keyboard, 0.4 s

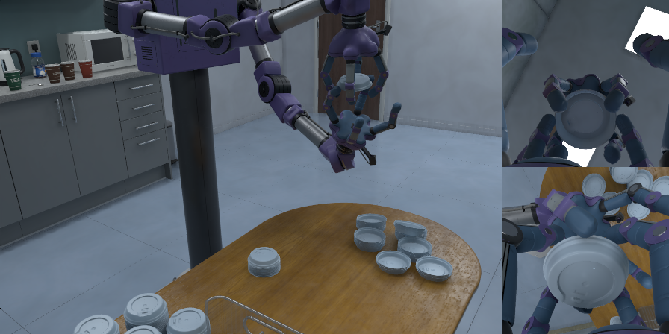R 273 246 1204, 9 97 21, -33 23 -92, 74, tips 0 -48 179, 47 0 178, 0 46 179, -47 0 178. L 293 261 1165, 11 -82 -57, 94 27 -21, 141, tips 0 85 179, 85 0 179, 1 -76 179, -76 2 179. Camera 734, -2 35 94, 100 5 0

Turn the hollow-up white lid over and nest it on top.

L> z8 thumb 0 5 0 index 6 0 0 middle 4 -10 0 ring -11 4 0
